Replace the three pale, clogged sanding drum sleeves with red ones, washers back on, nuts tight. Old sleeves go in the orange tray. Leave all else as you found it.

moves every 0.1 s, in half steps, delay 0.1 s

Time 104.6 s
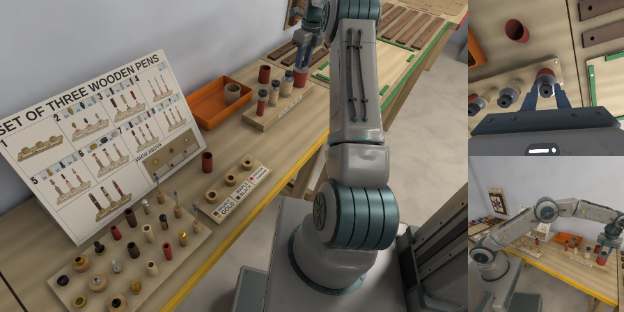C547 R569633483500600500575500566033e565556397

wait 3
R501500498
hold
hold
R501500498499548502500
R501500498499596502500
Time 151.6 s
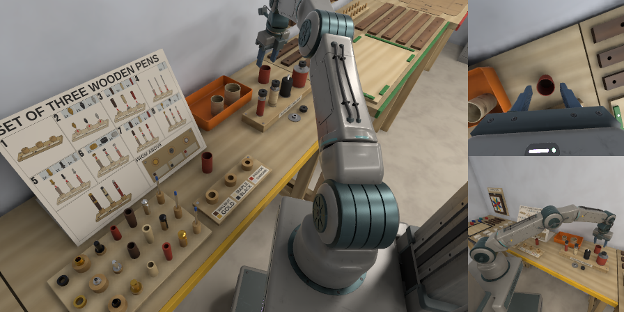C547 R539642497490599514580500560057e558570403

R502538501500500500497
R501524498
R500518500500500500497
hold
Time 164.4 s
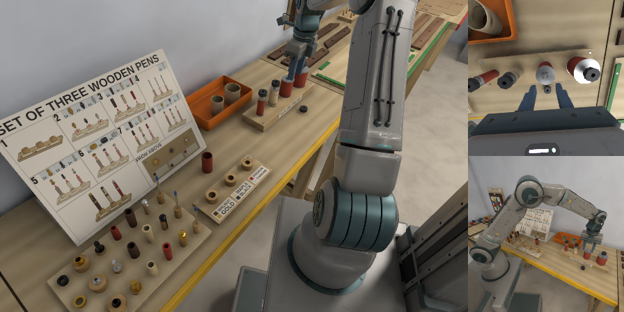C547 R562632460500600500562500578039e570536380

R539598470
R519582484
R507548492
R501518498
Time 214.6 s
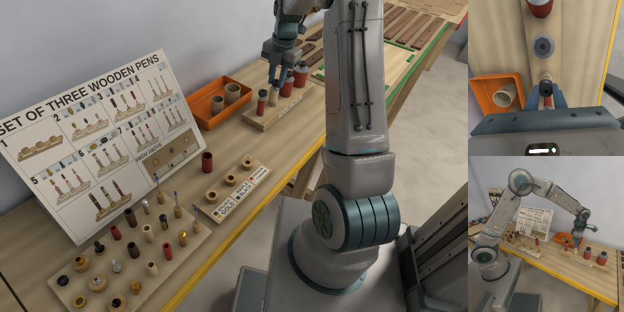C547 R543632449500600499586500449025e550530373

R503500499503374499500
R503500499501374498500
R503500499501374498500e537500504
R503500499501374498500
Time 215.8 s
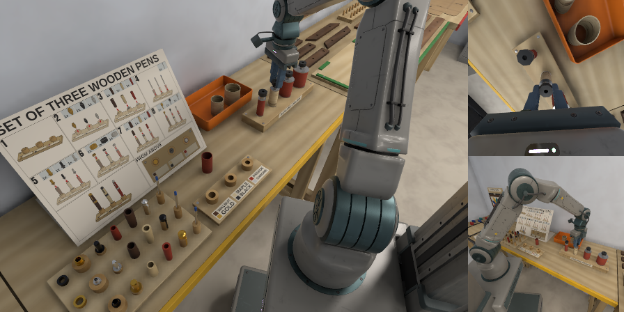C547 R543632450500600500445500583025e570532376

R501502498500374500500
R501502498500374500500
R501502498500374500500
R501504498500382500500
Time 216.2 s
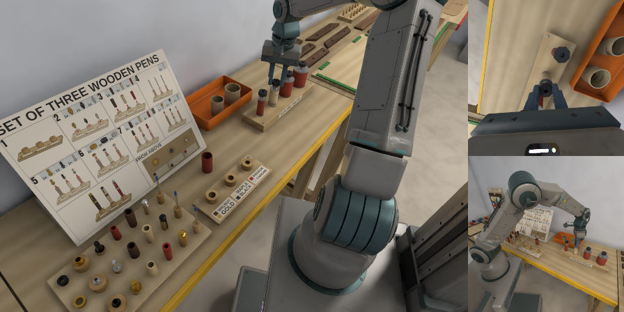C547 R543632450500600500400500509025e578535377

R501504498500424500500
R501504498500470500510
R501504498500494500508
R501502498
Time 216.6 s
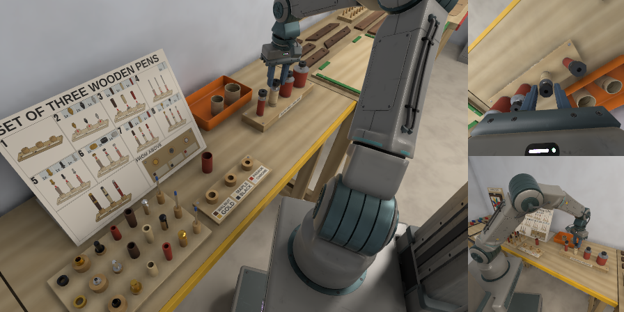C547 R543632450500600500407500464035e582537379

hold
R498500499500510500500
R498500499500550500500
R500500500500596500500
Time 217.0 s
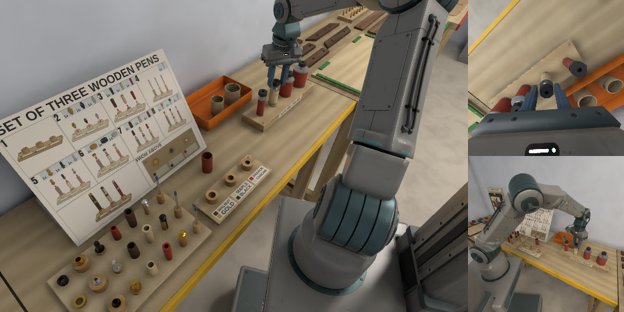C547 R543632449500600500405500470033e582537378

R500498500500620500500e467484492
R500498500500626500500
R500500500500626500500
R500500500500626500500
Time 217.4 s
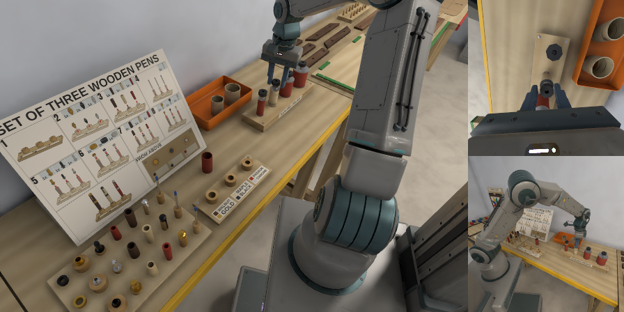C547 R544632449500600500414500551033e576534377

R500500500500626500500
R500498500500626500500
R500498500500626500500
R500498500500626500500e471494494
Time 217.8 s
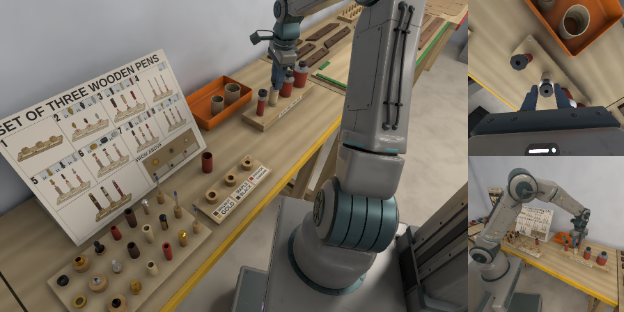C547 R543632449500600500486500599033e568532375

R500500500500624500500
R500500500500624500500
R500500500500626500500
R500498500500626500500
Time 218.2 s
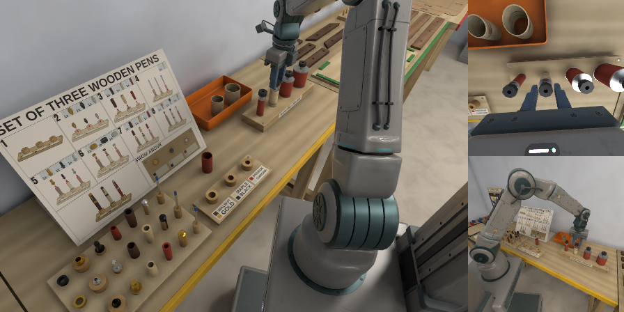C547 R543632449500600500568500573033e561530374

R500500500500626500500
R500500500500626500500
R500500500502626501500
R500498500502626501500e476500497
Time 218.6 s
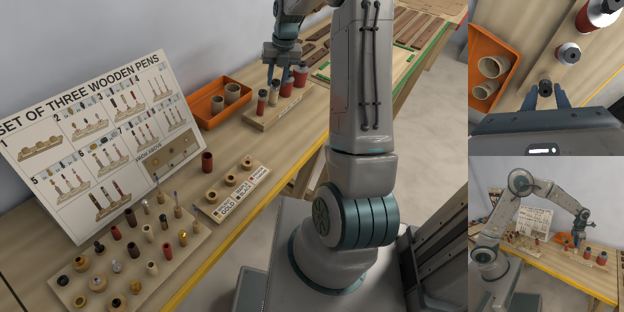C547 R543632449500600500600500491033e554530373

R500498500499624502500
R500500500499626502500
R500500500500626500500
R498500499500626500500
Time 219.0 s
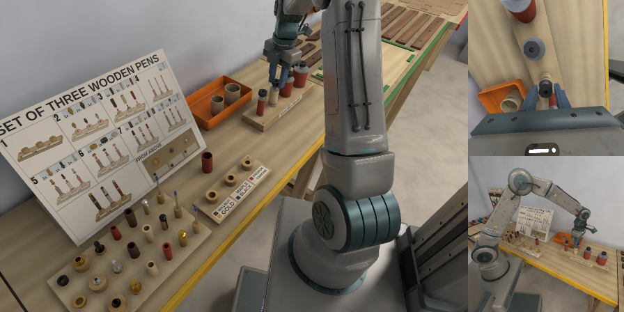C547 R544632449500600500555500417033e548530372

R498500499499624502500
R500502500499624502500
R500500500500626500500
R500500500500626500500
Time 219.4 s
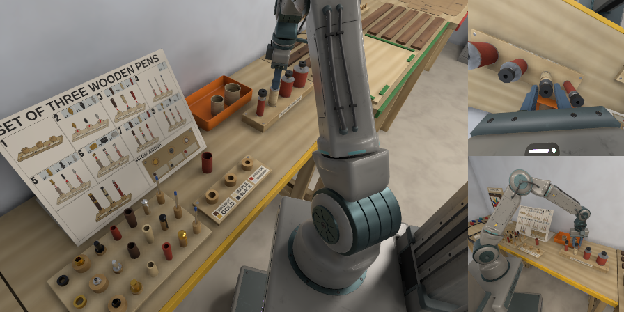C547 R544632449500600499470499405033e541532372

R498500499500626500500
R500500500500618500500e472508497
R500500500500576500500
R500500500500530500467
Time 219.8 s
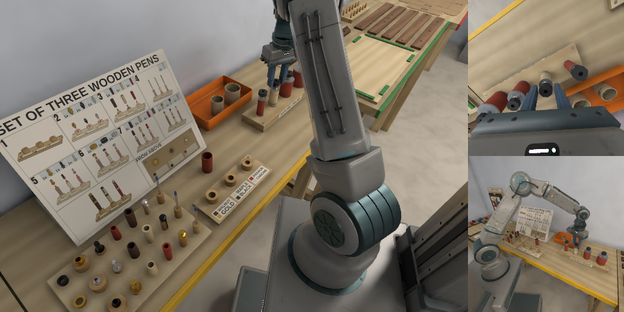C547 R543632449500600500408500460033e533534371

R502500501
hold
hold
hold
hold
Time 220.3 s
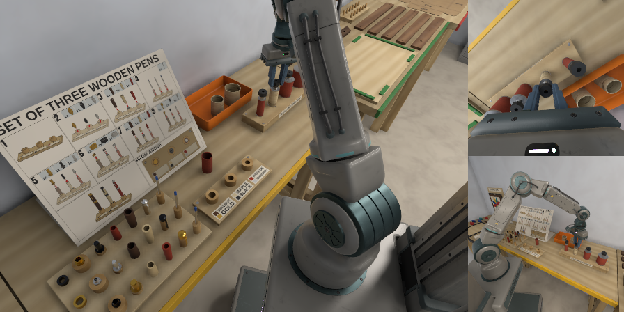C547 R543632449500600499406500465025e533534371

R500500500500452500500
R500500500501404498500
R502500501501380498500
R502500501501378498500
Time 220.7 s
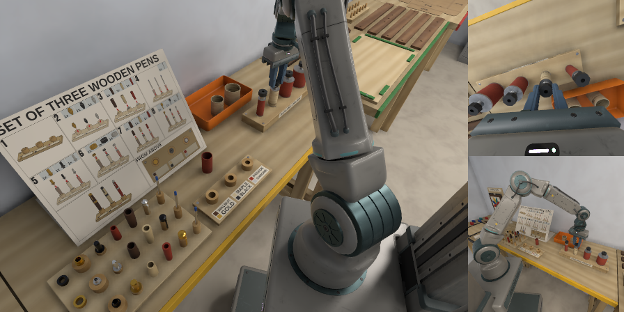C547 R543632449500600499430500429025e535533372

R502500501501378498500
R503500499501378498500
R503500499501380498500
R503500499501380498500
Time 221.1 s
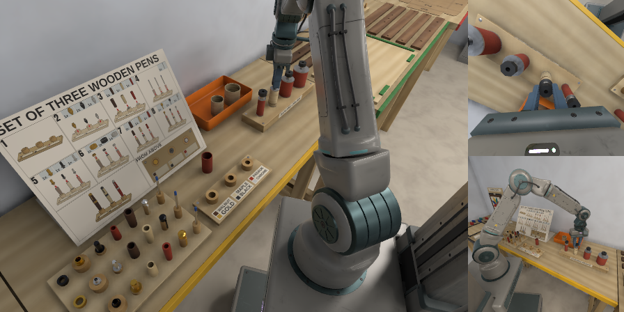C547 R543632449500600499509499400025e542531372

R503500499501378498500
R503500499501378498500e538494502
R503500499501378498500
R503500499501378498500
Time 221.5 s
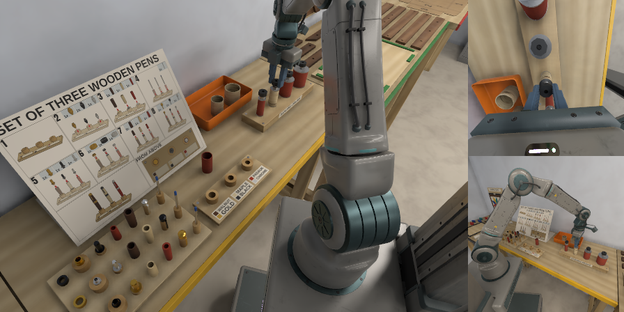C547 R543632449500600499582500442025e549530373

R503500499501378498500
R503500499501380498500
R503500499501380498500
R503500499501378498500
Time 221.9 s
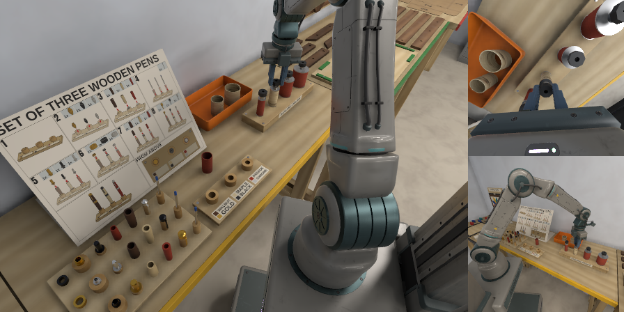C547 R543632449500600500597500524025e555530373

R503500499501378498500
R503500499501378498500e537504504
R503500499501380498500
R503502499501380498500
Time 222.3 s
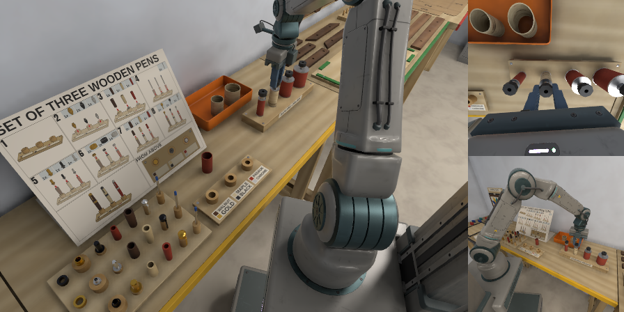C547 R543632450500600500544500590025e562531374

R503502499501378498500
R503502499500378500500
R503502499500378500500
R503502499500380500500
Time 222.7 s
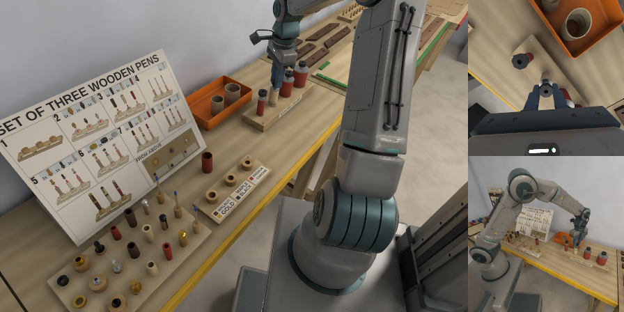C547 R543631450500600500460500592025e569532375

R503502499500380500500
R503502499500378500500e542514509
R503502499500378500500
R503502499500382500500
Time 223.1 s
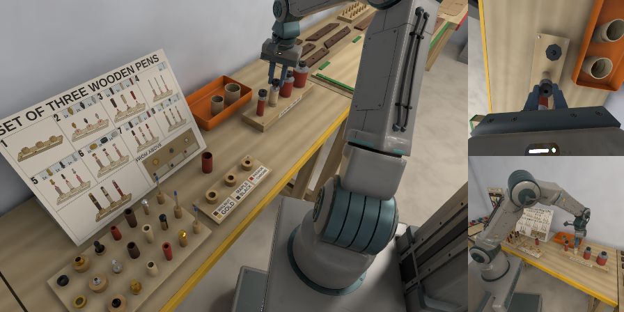C547 R543631450500600500404500529025e576534377

R503502499500404500500
R503504499500428500500e529514506
R504504498500442500500e539522509
R502506497500444500500e564542517
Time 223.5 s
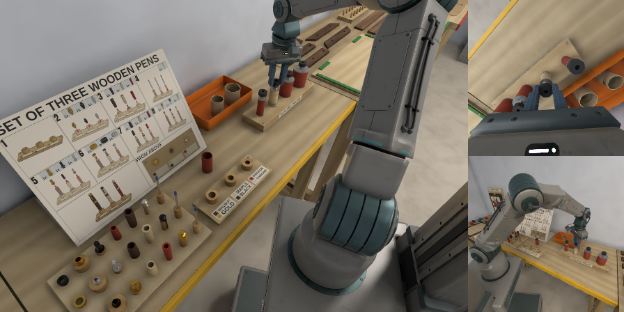C547 R543631450500600500406500466025e582537378

R501500498498460499500e563546519
R503492499
R501492498e515512502
hold
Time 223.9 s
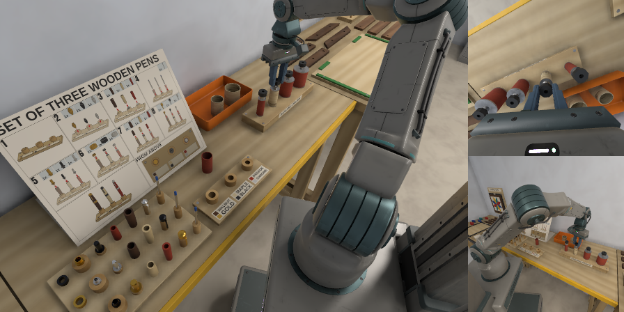C547 R544630450500600500416500446025e592544381

R499500497500500500500
hold
hold
R498492499500532500500
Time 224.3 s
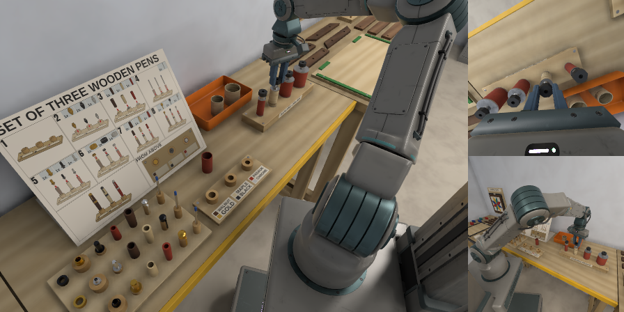C547 R544630449500600500416500446025e593544381

R500482500500576500500
R511478490500604500500
R528488477500612500500
R542506469500612500500
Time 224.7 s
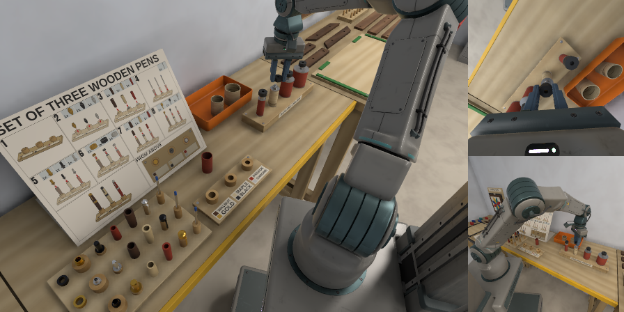C547 R545627448500600500400500497025e590540378

R546524467500612500500
R539538470500612500500e489476475
R534546474500612500500e485484486
R528552480500612500500e480490498
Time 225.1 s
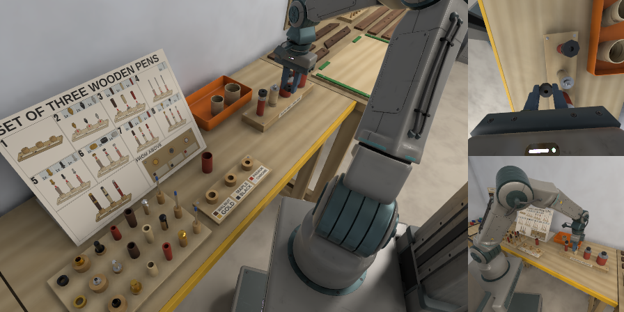C547 R553632442499600500428500570025e587532371

R524554484500614500500e476494504
R517558487500614500500e472500511
R512560491500612500500e469506516
R509558493500612500500e468510523
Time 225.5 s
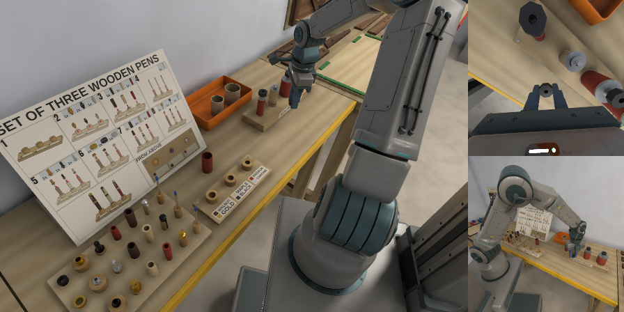C547 R558644438499600500501500600025e582531372

R504552498500612500500e465510523
R501546498500580500500e472512523
R500540500501538498500e488516521
R502530501e498514515
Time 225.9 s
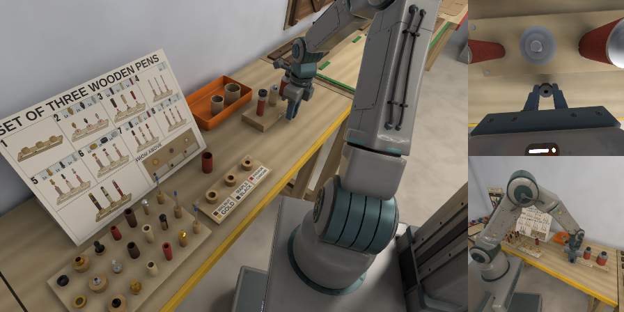C547 R559655438500600500561500579025e576534376

R500522500500500500500
R498512499
R500504500500498500513
hold
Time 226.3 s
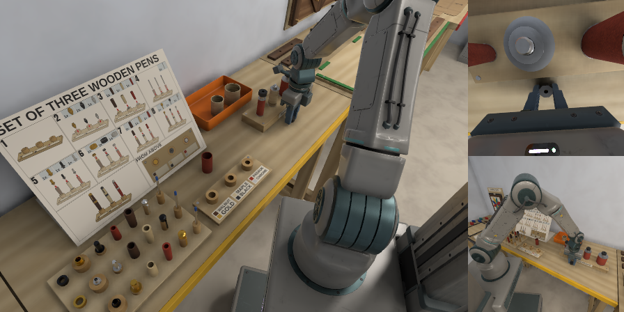C547 R559659438500600500563500578025e576536379

R498504499
R498500499
hold
hold
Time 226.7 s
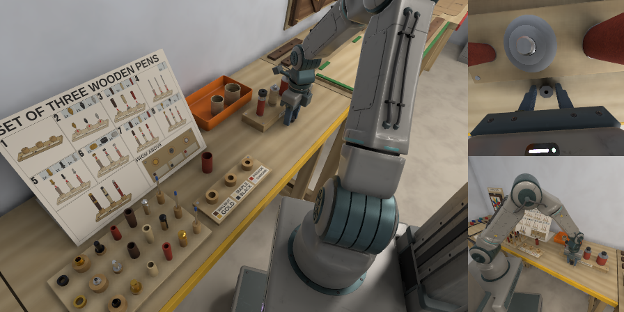C547 R559659438500600500562500578038e575536379

R500494500
R500486500
R500474500
R496462502
R483438513
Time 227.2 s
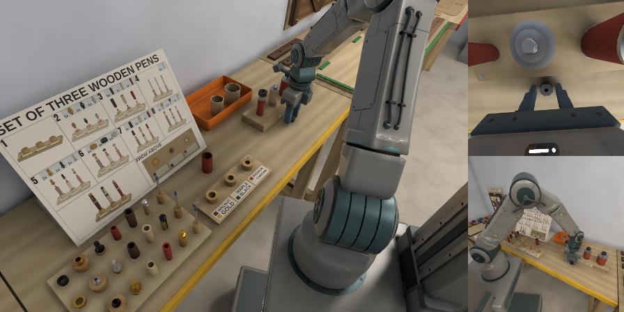C547 R559656438500600500562500578038e575535378

R466414526500500500494
R449404539
R441410544
R445428542
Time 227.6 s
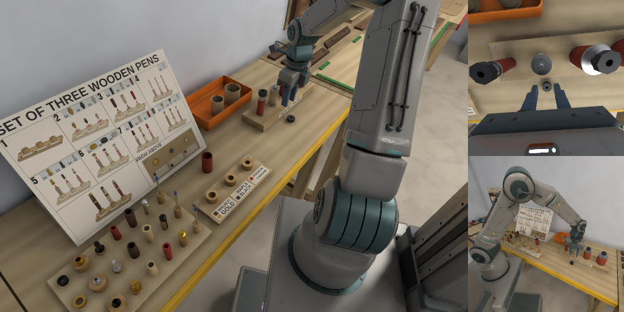C547 R552640443500600501562499578032e572530373

R457446533
R475470518
hold
hold
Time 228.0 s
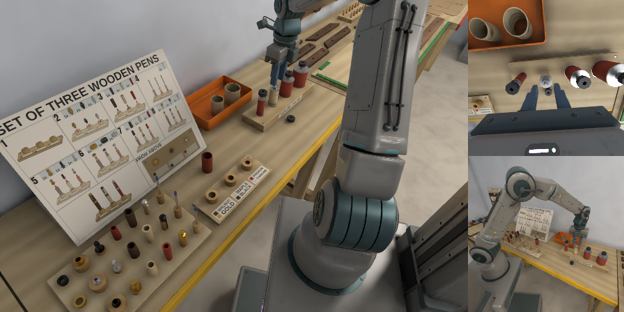C547 R543629449500600500562500578032e568530374

hold
hold
R499514502
R499528502
R499530502
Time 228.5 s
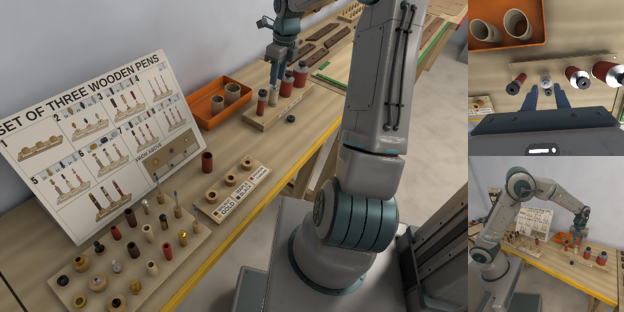C547 R543629449500600500562500578032e568531374

R499520502
R500512500
R499510502
hold
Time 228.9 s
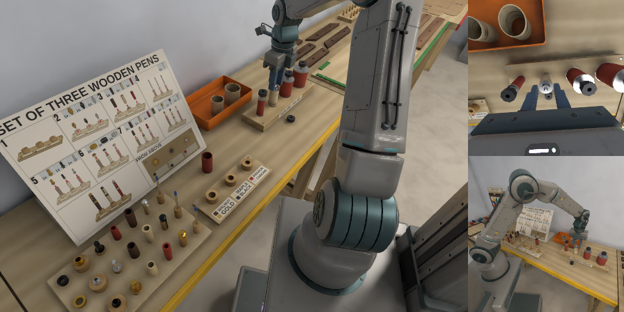C547 R543634450500600500562500578032e568532376

hold
hold
R498500499500500500468
hold
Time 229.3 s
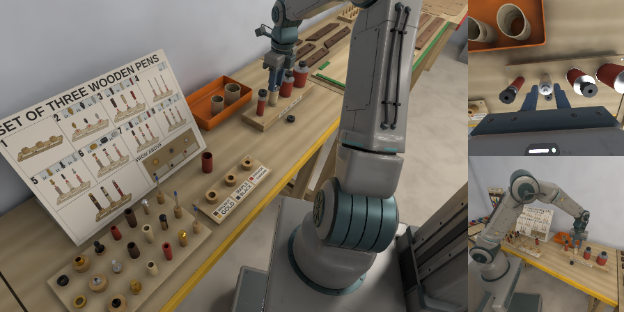C547 R543635450500600500562500578032e567533377

hold
hold
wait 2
R500490500
R500478500
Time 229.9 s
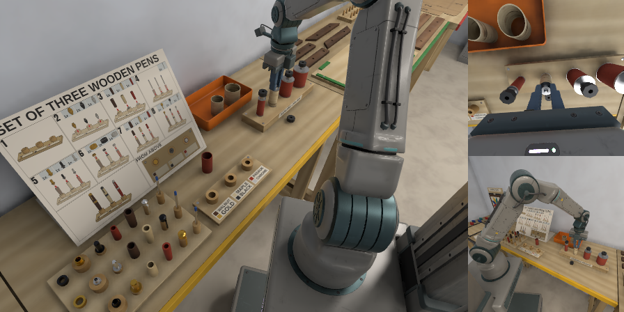C547 R543635450500600500562500578017e567533377

R500460500
R501454494
R511470467e512474465
R519498437
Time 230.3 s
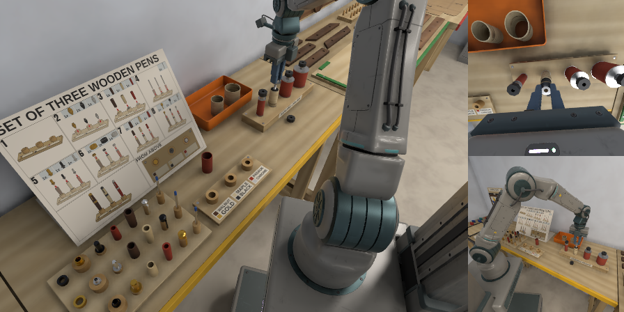C547 R543627449500600500562500578017e567530374

R525532424
R522560429
R517580440
R515586451
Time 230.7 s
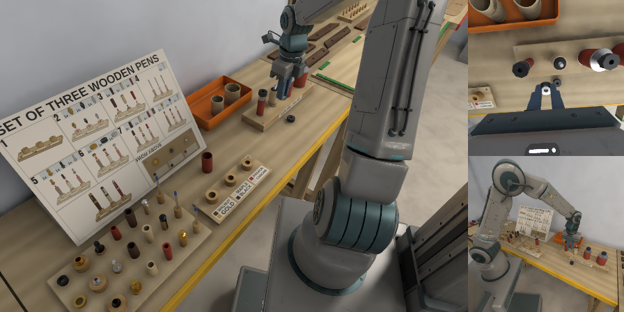C547 R548636434500600500562499578017e570525366

R510586464
R505580480
R502562492
R499544497
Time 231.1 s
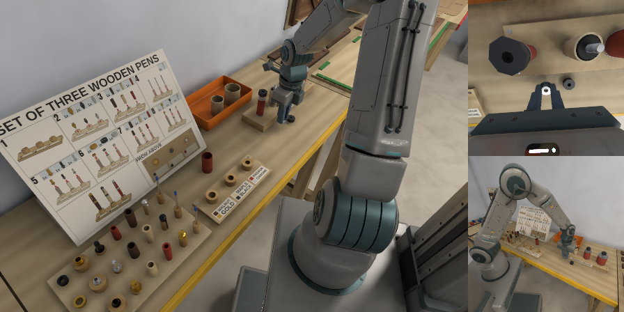C547 R550653428500600500562500578017e570528370

R498528499
R500520500
hold
R500502500500500500513
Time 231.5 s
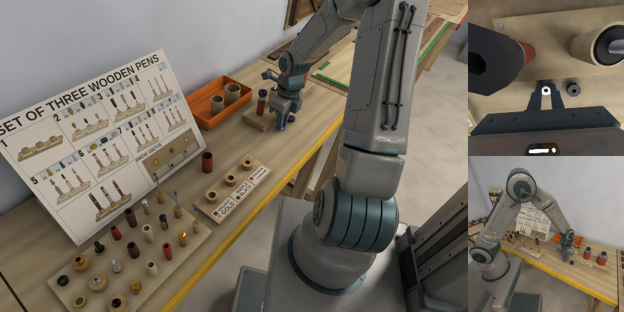C547 R550658428500600500562500578017e569531375

R500502500
hold
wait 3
R500486500
R501466503500502500511
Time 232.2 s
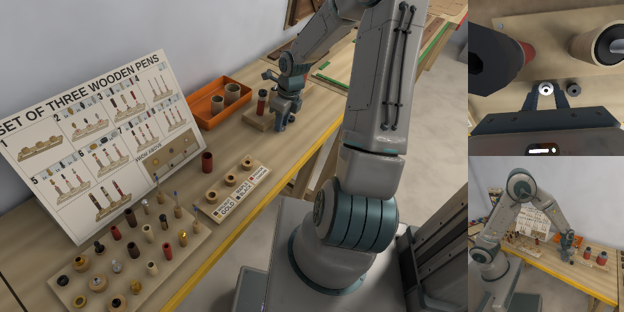C547 R550658428500600500562500578030e569531375

R496424514e510474464
R490392532500500500500
R485380556
R475394576
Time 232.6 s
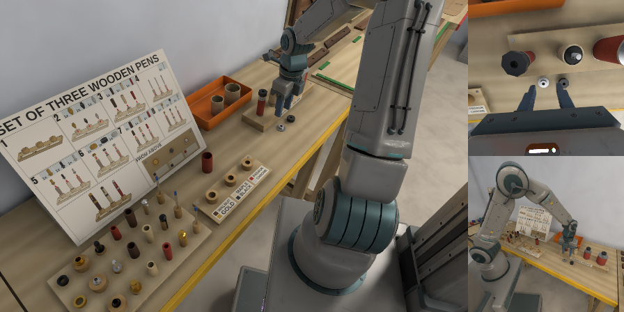C547 R549641432500600500563500578041e570527368

R471432587
R474474582
R484528554
R494564522500500500497
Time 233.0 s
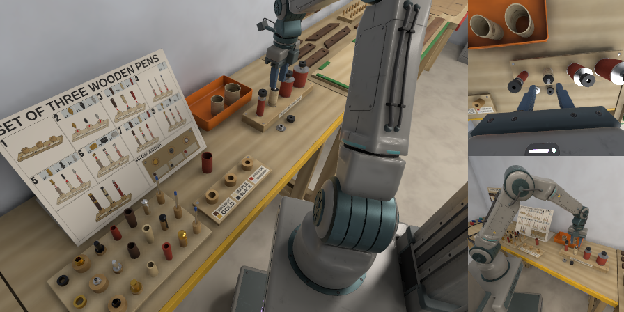C547 R543630449500600500562500578041e568530373

R499568502
R501552498
R500534500
R500522500
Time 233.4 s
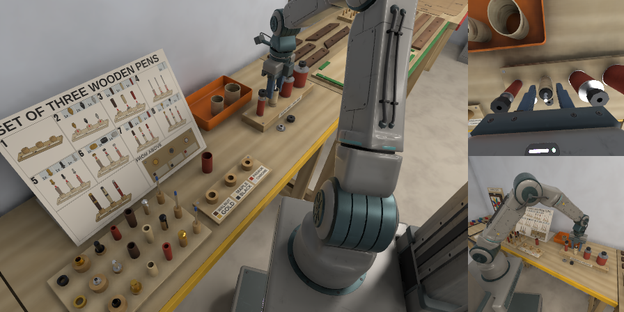C547 R543642450500600500563500578038e568535379

R500512500502500501497
hold
R501500498500500500497
hold
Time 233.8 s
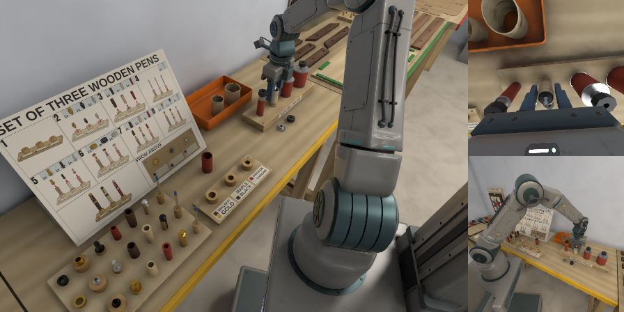C547 R543645450500600500563500578032e568536380

R500498500500500500497
hold
R502500501500500500497
hold
R502500501500500500497
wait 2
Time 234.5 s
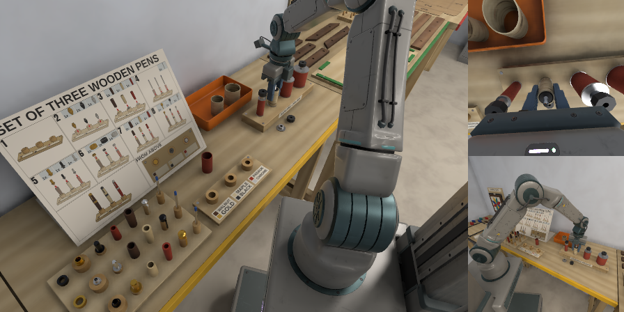C547 R543644450500600500563500578029e568536380

R500492500
R500480500
R500460500
R500446500
R500432500e505478475
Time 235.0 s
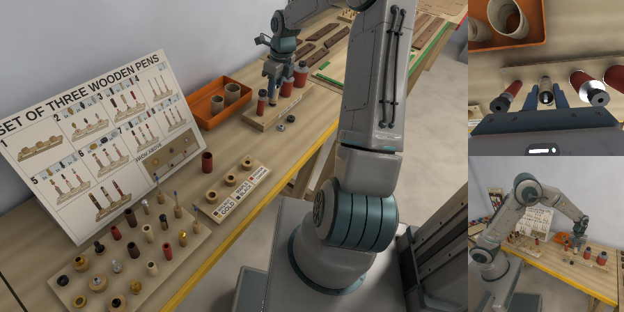C547 R543640450500600500562500578029e568535379

R500426500e507478474
R500426500
R500434500
R498458499
